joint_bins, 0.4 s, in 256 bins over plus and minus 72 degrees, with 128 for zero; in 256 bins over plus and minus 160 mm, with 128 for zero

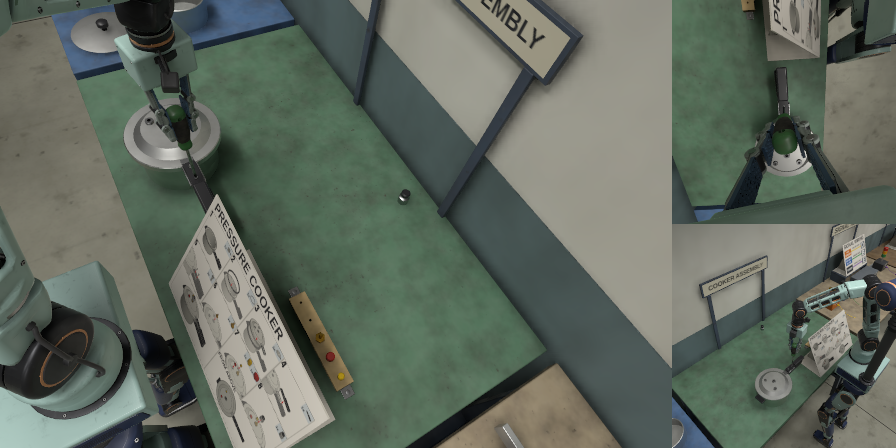R joints -41 10 8 106 -1 64 127, 317 313 1165, -1 0 -100, -98 -20 0, 30. Torso joints 443. Base. Camera 246 -271 1767, 32 39 -86, 86 -49 10

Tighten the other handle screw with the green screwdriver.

132 128 132 127 127 130 86 39 128 128 128 128
